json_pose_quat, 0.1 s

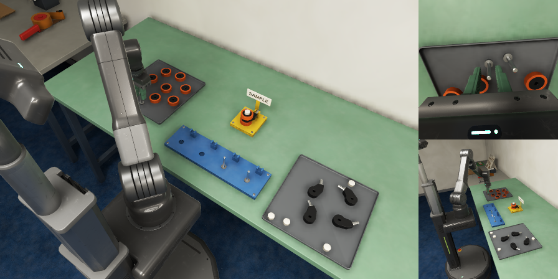R 425 377 56, 0 0 -100, 2 100 0, 27. Base. Camera -233 -420 982, 52 35 -78, 57 -82 1
{"arm": {"position": [0.425, 0.377, 0.056], "rotation": [0.001, -0.009, -1.000, 0.000], "gripper": 0.027}, "base": [0.000, 0.000, 0.000]}

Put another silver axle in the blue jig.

{"arm": {"position": [0.425, 0.376, 0.053], "rotation": [-0.002, -0.009, -1.000, -0.002], "gripper": 0.000}}
